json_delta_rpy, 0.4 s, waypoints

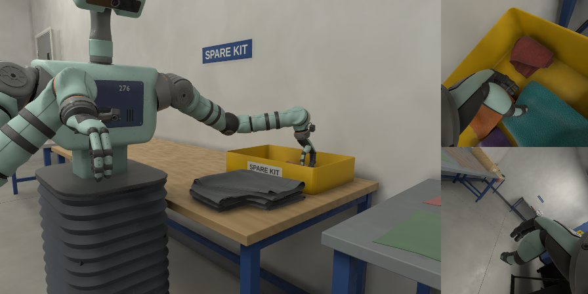R 450 -169 221, 31 -4 -95, 94 -14 31, 37, tips 13 14 104, 17 64 105, 3 64 105. L 237 739 64, 9 -44 -89, -8 -90 43, 35, tips 13 -16 105, 18 -63 105, 3 -63 105. Base. Camera 972 -360 349, -75 65 -16, 66 75 0

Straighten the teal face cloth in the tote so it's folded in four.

{"right": {"position": {"x": 0.0, "y": 0.1, "z": 0.0}, "thumb": {"thumb_x": 0.0, "thumb_y": 0.1, "thumb_z": 0.0}, "index": {"index_x": 0.0, "index_y": -0.1, "index_z": 0.0}, "middle": {"middle_x": 0.2, "middle_y": 0.7, "middle_z": -0.1}}, "left": {"position": {"x": 5.9, "y": -12.6, "z": 63.0}, "rotation": {"roll": 12.7, "pitch": 5.5, "yaw": -1.2}, "thumb": {"thumb_x": -0.3, "thumb_y": 0.5, "thumb_z": -0.4}, "index": {"index_x": 0.0, "index_y": 0.1, "index_z": 0.0}, "middle": {"middle_x": 0.0, "middle_y": -0.1, "middle_z": 0.0}}}
